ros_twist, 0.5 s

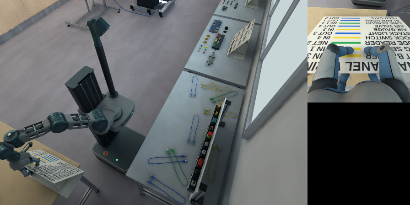R -98 -613 231, 0 0 -100, 77 -64 0, 48, tips 0 -33 157, 33 0 157, 0 34 157, -34 0 158. Base. Camera 759 -542 1385, -30 51 -81, 87 49 -1

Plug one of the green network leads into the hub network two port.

twist: {linear: {x: 0.001, y: -0.016, z: 0.024}, angular: {x: 0.00, y: 0.00, z: 0.00}}
gripper: {position: 0.048}
thumb: {thumb_x: 0.000, thumb_y: 0.000, thumb_z: 0.000}
index: {index_x: 0.000, index_y: 0.000, index_z: 0.000}
middle: {middle_x: 0.000, middle_y: 0.000, middle_z: 0.000}
ring: {ring_x: 0.000, ring_y: 0.000, ring_z: 0.000}
cmd_vel: {linear: {x: 0.000, y: 0.000}, angular: {z: 0.000}}
